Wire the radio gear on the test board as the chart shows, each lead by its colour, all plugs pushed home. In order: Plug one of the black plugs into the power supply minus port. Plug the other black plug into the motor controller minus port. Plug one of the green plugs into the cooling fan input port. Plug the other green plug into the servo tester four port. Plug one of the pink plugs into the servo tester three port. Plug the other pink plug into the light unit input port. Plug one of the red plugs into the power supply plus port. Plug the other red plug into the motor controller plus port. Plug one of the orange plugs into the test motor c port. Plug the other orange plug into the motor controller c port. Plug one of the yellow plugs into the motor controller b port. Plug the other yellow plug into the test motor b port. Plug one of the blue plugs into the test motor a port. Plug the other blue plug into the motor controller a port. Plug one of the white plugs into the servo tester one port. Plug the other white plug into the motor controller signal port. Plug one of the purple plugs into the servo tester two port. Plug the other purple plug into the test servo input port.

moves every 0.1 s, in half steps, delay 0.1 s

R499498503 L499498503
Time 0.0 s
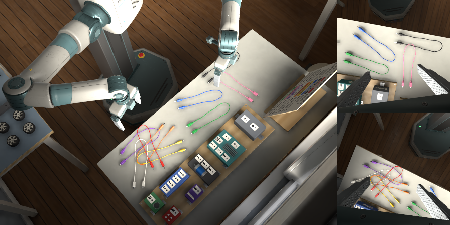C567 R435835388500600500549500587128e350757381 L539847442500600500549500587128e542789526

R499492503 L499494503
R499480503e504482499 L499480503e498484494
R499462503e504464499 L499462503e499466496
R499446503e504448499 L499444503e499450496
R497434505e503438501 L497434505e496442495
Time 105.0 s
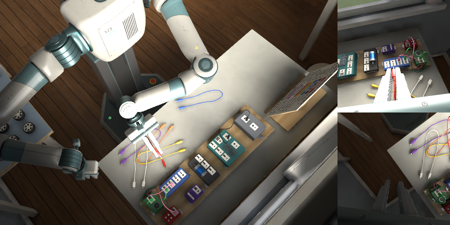C567 R394849325501600500600499496022e313766347 L466841346538581455424500435011e514794420

R499496503 L531342504523464524500e501302489
L525340504522462526500e489316499
L519342506522462528500e482330510
L516340505520462529500e473352513
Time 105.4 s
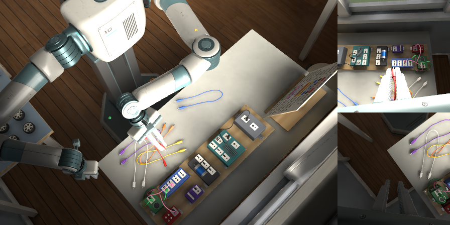C567 R394848325501600500600499496022e313766347 L472815346534591474439500420011e516761417

L512340504517462530500e468368517
L509340503515464531500e460380518
L506338504513464532500e455394517
L504338505513464532500e444404515
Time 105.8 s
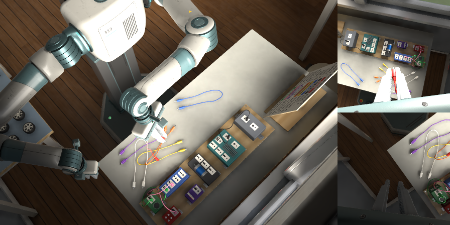C567 R394848325501600500600499496022e313766347 L474788346521597491459500409011e511737420

L502340506511462532500e434416512
L504344513508462531500e437426513
L517364551504458524500e493422542
L531394597501454516500e561426574
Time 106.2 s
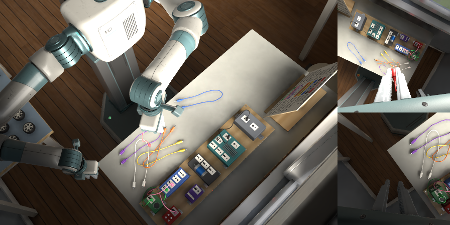C567 R394848325501600500600499496022e313766347 L475761347503600500480500402011e502721423

L542442631499452511500e615444598
L547484645499452511500e635470606
L545520647502450512500e636492610
L541544647502450512500e631504614
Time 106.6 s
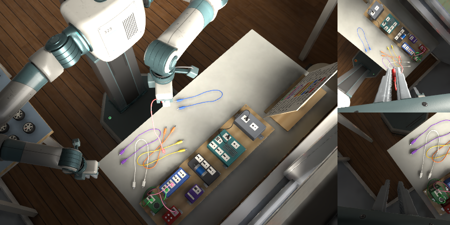C567 R394848325501600500600499496022e313766347 L482752367496600498508498400011e518709439

L537564646501450510500e624514618
L535578649501450510500
L536586650499450509500e613542622
L538590650499448509500e604548627
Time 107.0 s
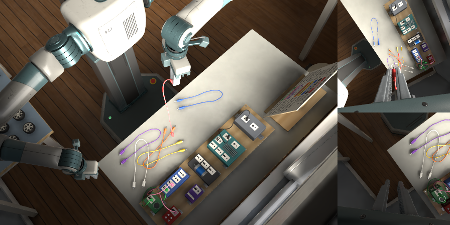C567 R394848325501600500600499496022e313766347 L488762391491600495537499407011e540710460

L537598648497448509500e593550631
L533608641497448509500e581550633
L526624603492446513500e569562612
L524636557486444515500e558574586
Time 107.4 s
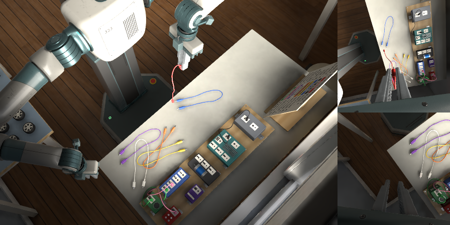C567 R394848325501600500600499496022e313766347 L495779415489599489564499423011e556717483

L530640520482442517500e551586565
L540640501480442517500e548592560
L553636495478444516500
L566632495477446512500
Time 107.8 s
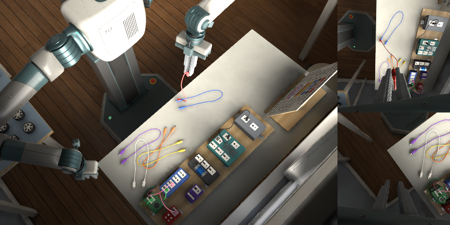C567 R394848325501600500600499496022e313766347 L500803418486596475586500450011e566731496

L578628493477450508500
L587624490479452505500
L596620484478454503500
L606616481480456503500e513602559
